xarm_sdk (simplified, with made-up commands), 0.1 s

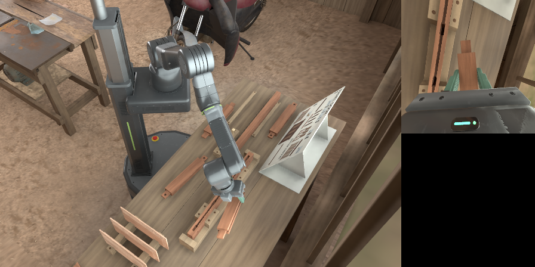R 333 -624 893, 36 5 -93, 89 -30 33, 40. Base. Camera 193 -1267 2072, 1 63 -77, 100 -4 -1
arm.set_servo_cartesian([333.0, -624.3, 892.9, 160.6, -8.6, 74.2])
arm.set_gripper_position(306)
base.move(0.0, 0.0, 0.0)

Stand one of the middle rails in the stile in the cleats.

arm.set_servo_cartesian([327.7, -627.3, 905.8, 156.4, -1.8, 79.6])
arm.set_gripper_position(228)
base.move(0.1, 0.1, 0.0)
